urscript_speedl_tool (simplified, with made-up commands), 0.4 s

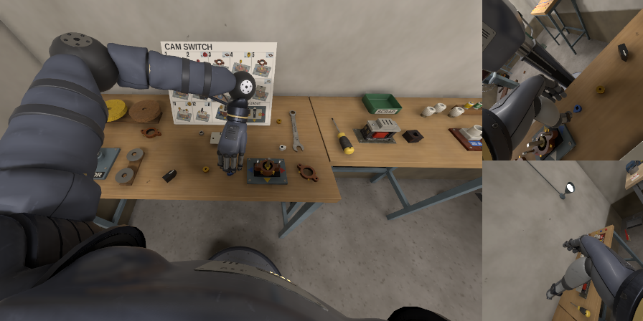R 504 67 121, -20 4 98, 98 0 20, 96, tips 15 -12 123, 21 106 124, 4 106 125, -13 107 122, -28 104 102. L -40 452 304, 0 100 0, 27 0 96, 33, tips 15 -23 124, 21 -71 126, 4 -72 125, -13 -72 122, -28 -74 109. Head 14 56. Camera 1395, 0 83 56, 100 0 0

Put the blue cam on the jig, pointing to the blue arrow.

right: speedl(in_tool([0.000, 0.000, 0.000, 0.00, 0.00, 0.00]), a=5)
right: rq_move(0)
right: set_thumb([0.000, 0.000, 0.000])
right: set_index([0.000, 0.000, 0.000])
right: set_middle([0.000, 0.000, 0.000])
right: set_ring([0.000, 0.000, 0.000])
right: set_little([0.000, 0.000, 0.000])
left: speedl(in_tool([0.010, -0.003, 0.062, 0.01, 0.00, 0.09]), a=5)
left: rq_move(166)
left: set_thumb([0.000, 0.000, 0.000])
left: set_index([0.000, 0.000, 0.000])
left: set_middle([0.000, 0.000, 0.000])
left: set_ring([0.000, 0.000, 0.000])
left: set_little([0.000, 0.000, 0.000])
set_head([0.00, 0.00])
